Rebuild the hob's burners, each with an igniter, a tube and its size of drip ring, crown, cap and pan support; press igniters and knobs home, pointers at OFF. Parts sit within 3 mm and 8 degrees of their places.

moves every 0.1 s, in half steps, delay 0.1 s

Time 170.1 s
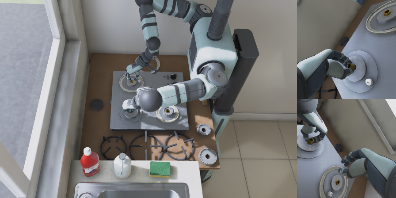C554 R494814506500600500402500479014t512526605i520552605m505553606r492534555e506722557 L493835469510599505597491477009t513471604i520448605m506451605r492464547e514732414

L510502505493500519500
L508502504493500519500
L507502502
L504500502498500504500
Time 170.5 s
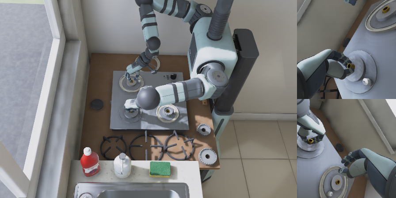C554 R494814506500600500402500479014t512526605i520552605m505553606r492534555e506722557 L494835470497600500597503477009t513471604i520448605m506451605r492464547e512734418

hold
hold
hold
hold
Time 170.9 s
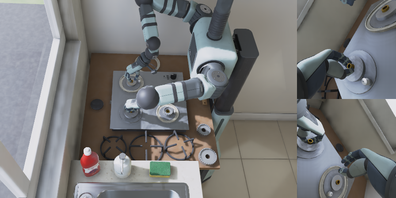C554 R494814506500600500402500479014t512526605i520552605m505553606r492534555e506722557 L494836470495600500597505477009t513471604i520448605m505451605r492464547e512735419

L503500500t501492497i499505498m499504498
L503502500t501500500i500501500m500501500
Lt500501500i500499500m500499500
hold
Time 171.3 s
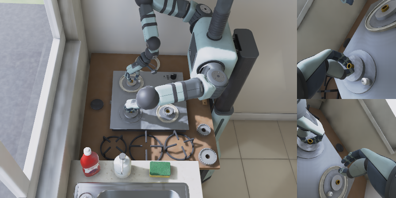C554 R494814506500600500402500479014t512526605i520552605m505553606r492534555e506722557 L494836470495600500597504477011t514472604i520447605m505450605r492464547e512735419

L503496500t499501500i500499500m500498500
L503494500i500499500
L501486502t500505500i500495500m500494500e504496492
L501476502t500506500i499494500m500493500r500501504
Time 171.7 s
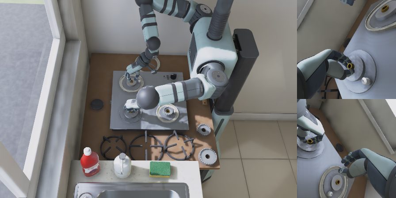C554 R494814506500600500402500479014t512526605i520552605m505553606r492534555e506722557 L495835470496600500597504477014t513474604i521445605m505448605r492464547e512735419

L503472500i499496500r500501505
L501472502i500499500r500500506
L501482502i500501500r500501505
Lr500501504
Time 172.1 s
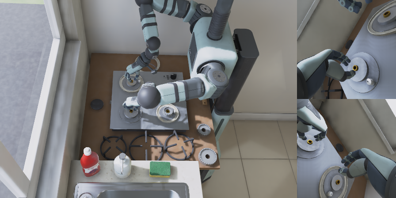C554 R494814506500600500402500479014t512526605i520552605m505553606r492534555e506722557 L494830470495600500597505477025t513479604i520441605m505442605r492465552e513731418

hold
hold
B498500504
B490501516
B480502533
